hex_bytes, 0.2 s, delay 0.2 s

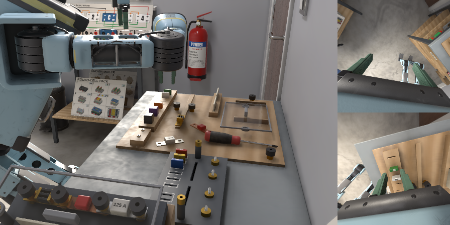R -5 370 1190, 0 100 0, 98 0 -22, 36. L -209 209 1530, 0 100 0, 32 0 -95, 110. Base. Camera 1255, 0 39 92, 100 0 0

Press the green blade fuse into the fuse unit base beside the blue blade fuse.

7FB8058B980981B7E1A3F800800800800800800000800800800
